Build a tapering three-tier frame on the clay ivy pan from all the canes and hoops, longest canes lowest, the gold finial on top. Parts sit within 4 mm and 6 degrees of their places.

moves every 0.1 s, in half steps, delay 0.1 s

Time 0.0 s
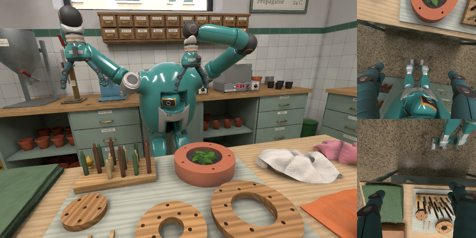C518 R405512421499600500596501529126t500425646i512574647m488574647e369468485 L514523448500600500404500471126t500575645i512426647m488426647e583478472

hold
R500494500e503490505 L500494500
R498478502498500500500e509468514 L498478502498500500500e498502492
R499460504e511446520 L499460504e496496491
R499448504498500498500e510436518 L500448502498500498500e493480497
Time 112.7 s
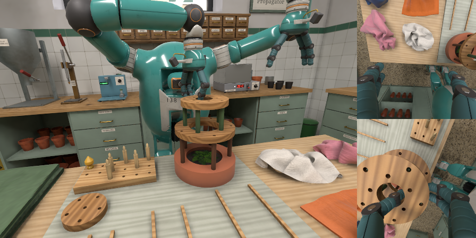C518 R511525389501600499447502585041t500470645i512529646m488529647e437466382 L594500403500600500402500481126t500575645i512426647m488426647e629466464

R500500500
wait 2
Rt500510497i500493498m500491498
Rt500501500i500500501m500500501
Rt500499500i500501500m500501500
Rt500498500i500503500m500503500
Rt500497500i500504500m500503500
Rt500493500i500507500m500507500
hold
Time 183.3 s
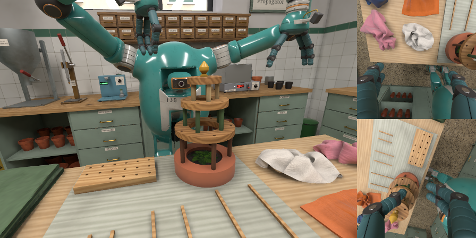C518 R479486382500600500449500586040t500471646i512528647m488528647e409450396 L594500403500600500402500481126t500575645i512426647m488426647e629466464

hold
hold
hold
hold
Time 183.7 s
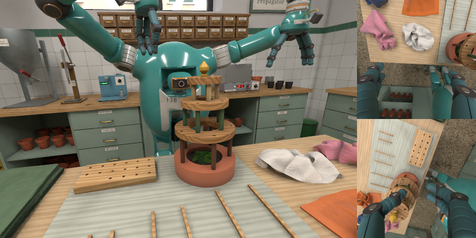C518 R479486382500600500449500586040t500471646i512528647m488528647e409450396 L594500403500600500402500481126t500575645i512426647m488426647e629466464

done
